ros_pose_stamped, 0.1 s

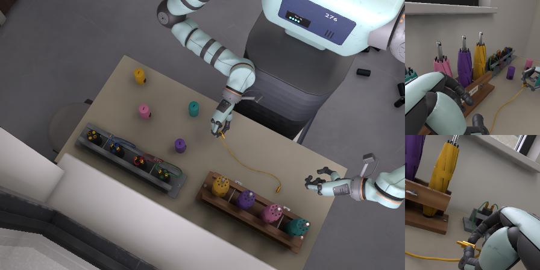R 388 -93 60, 50 28 -82, 84 -37 39, 0, tips 14 30 90, 16 46 92, 5 38 53. L 399 194 180, -35 -61 -71, -87 50 0, 8, tips 15 -25 90, 15 -54 91, 5 -36 62. Base. Camera 754 12 1312, -26 -12 -96, -48 88 2
right_pose: {position: {x: 0.3877, y: -0.0928, z: 0.0596}, orientation: {x: 0.771, y: 0.562, z: 0.298, w: 0.036}}
right_gripper: {position: 0.0000}
right_thumb: {thumb_x: 0.0145, thumb_y: 0.0299, thumb_z: 0.0903}
right_index: {index_x: 0.0156, index_y: 0.0462, index_z: 0.0921}
right_middle: {middle_x: 0.0053, middle_y: 0.0379, middle_z: 0.0532}
left_pose: {position: {x: 0.3987, y: 0.1936, z: 0.1801}, orientation: {x: 0.462, y: -0.800, z: 0.192, w: 0.332}}
left_gripper: {position: 0.0082}
left_thumb: {thumb_x: 0.0147, thumb_y: -0.0246, thumb_z: 0.0904}
left_index: {index_x: 0.0146, index_y: -0.0544, index_z: 0.0914}
left_middle: {middle_x: 0.0049, middle_y: -0.0364, middle_z: 0.0617}
base: {forward: 0.0000, left: 0.0000, turn_left: 0.000}

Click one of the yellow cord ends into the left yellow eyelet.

right_pose: {position: {x: 0.3880, y: -0.1425, z: 0.0724}, orientation: {x: 0.755, y: 0.585, z: 0.282, w: 0.094}}
right_thumb: {thumb_x: 0.0155, thumb_y: 0.0354, thumb_z: 0.0878}
right_index: {index_x: 0.0168, index_y: 0.0399, index_z: 0.0885}
right_middle: {middle_x: 0.0053, middle_y: 0.0380, middle_z: 0.0538}
left_pose: {position: {x: 0.3986, y: 0.1937, z: 0.1802}, orientation: {x: 0.462, y: -0.800, z: 0.191, w: 0.332}}
left_gripper: {position: 0.0086}
left_thumb: {thumb_x: 0.0147, thumb_y: -0.0247, thumb_z: 0.0904}
left_index: {index_x: 0.0145, index_y: -0.0541, index_z: 0.0912}
left_middle: {middle_x: 0.0048, middle_y: -0.0365, middle_z: 0.0620}
base: {forward: 0.0000, left: 0.0001, turn_left: 0.000}
